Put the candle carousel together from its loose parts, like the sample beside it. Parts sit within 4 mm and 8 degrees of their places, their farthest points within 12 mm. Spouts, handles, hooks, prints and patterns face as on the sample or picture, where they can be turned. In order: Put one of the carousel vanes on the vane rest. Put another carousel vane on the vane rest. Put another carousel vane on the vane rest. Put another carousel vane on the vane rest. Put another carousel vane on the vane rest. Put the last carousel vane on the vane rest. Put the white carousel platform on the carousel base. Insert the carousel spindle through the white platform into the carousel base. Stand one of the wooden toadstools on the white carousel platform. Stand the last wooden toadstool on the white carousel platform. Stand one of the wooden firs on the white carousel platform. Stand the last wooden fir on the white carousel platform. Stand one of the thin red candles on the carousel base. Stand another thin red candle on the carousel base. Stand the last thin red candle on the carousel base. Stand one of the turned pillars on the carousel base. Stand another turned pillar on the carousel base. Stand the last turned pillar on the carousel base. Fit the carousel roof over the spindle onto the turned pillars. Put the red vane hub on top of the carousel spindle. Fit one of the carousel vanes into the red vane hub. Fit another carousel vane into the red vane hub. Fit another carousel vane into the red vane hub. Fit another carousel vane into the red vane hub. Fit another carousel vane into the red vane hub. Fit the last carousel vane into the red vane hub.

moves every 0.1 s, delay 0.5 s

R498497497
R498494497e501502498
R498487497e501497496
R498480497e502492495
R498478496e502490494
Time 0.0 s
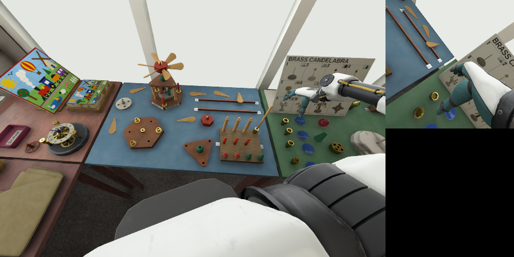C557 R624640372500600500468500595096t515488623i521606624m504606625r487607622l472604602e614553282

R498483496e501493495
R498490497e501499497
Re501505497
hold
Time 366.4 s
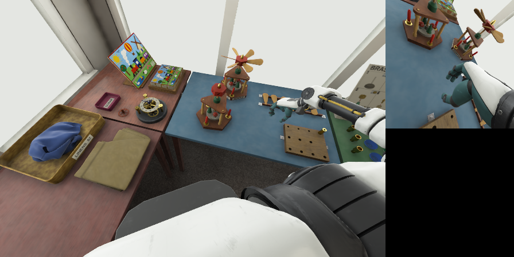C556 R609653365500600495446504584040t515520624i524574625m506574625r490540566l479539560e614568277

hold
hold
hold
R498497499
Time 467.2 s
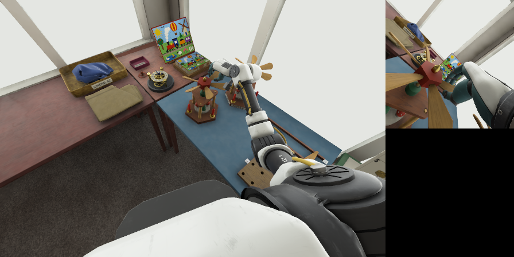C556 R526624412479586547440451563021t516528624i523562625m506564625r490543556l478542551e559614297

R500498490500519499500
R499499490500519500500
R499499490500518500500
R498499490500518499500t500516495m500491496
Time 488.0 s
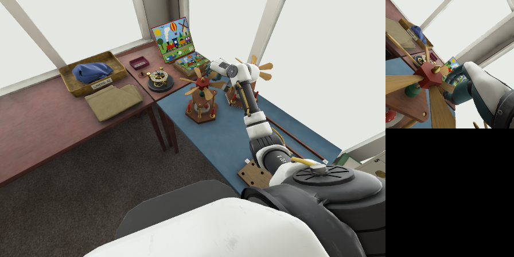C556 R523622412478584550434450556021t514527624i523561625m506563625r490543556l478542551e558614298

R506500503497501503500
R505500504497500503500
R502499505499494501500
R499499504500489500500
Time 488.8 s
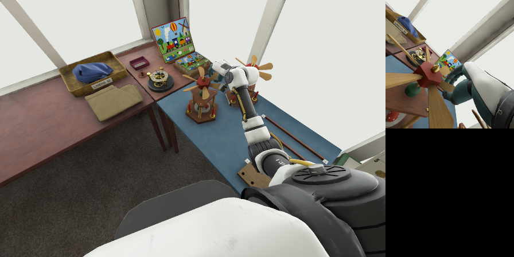C556 R526623412481586548443450565021t515526624i523561625m506563625r490543556l478542551e558614298

hold
hold
hold
hold
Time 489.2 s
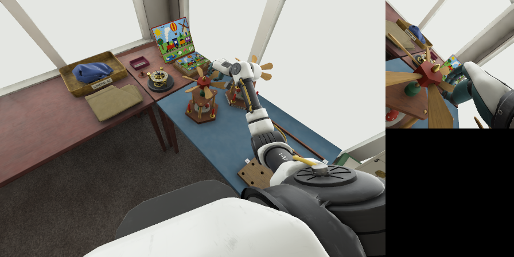C556 R525624414474586544434451556021t516526624i523561625m506563625r490543556l478542551e560610303

hold
R500499499
hold
hold
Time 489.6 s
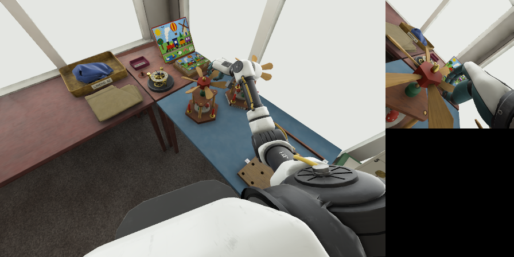C556 R525623414472585544433450555021t515527624i523561625m506563625r490543556l478542551e561609303

hold
R499499499500498499500
R498499500500496499500t501514497i499494498m500494498
Rt500505499i500498499m500498499
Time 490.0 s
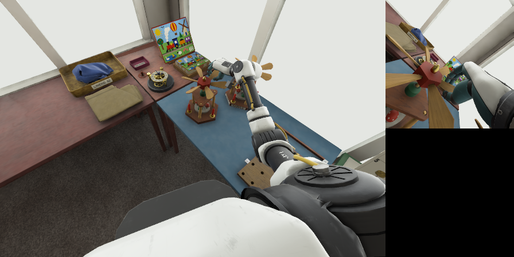C556 R525624414472585544433450555021t515527624i523561625m507563625r490543556l478542551e560609303

Rt500499500i500501500m500501500
Rt500497500i500503500m500503500
Rt500495500i500505500m500505500
Rt500491500i500513500m500510500r500498504l500499501
Rt500495500i500510500m500508500r500499504l501498505
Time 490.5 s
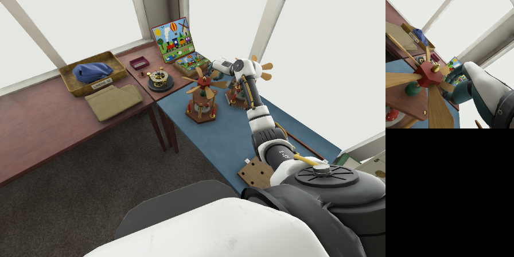C556 R524624415472586543431451553021t515527624i523561625m507563625r490543556l478542551e560608304

Rt500498500r500498507l500499504
Rl500499503
Rt500501500r500500503l500500502
R500496498r500500502
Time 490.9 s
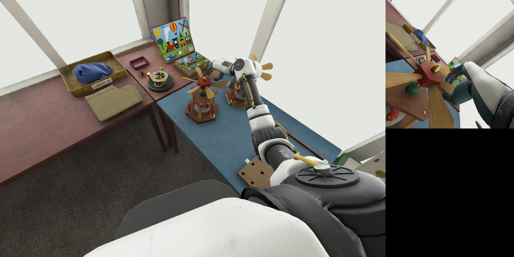C556 R524624415471586543431451553030t515522625i523566625m507568625r490543556l478541551e560608305

R503487493r500500502l501500502
R506479488
R507476487r500500502l500500502
R506479489
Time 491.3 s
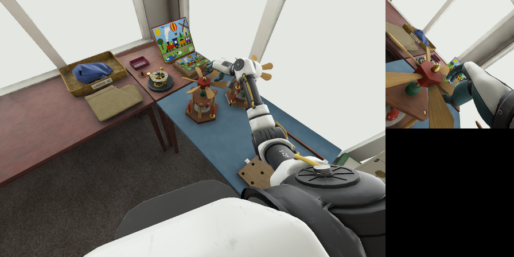C556 R524624415471586543431451553041t515518625i523574625m507575625r490541563l478540555e560608305

R503486493
hold
hold
hold
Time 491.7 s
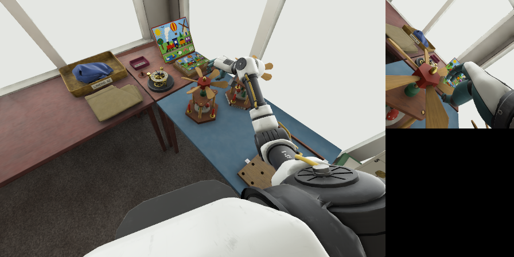C556 R526620413471586543431451553041t515519625i523574625m507575625r490541565l479539558e564608303

hold
hold
R502485494t500494500i500506501m500506500
R505473490t500490500i500510501m500510500
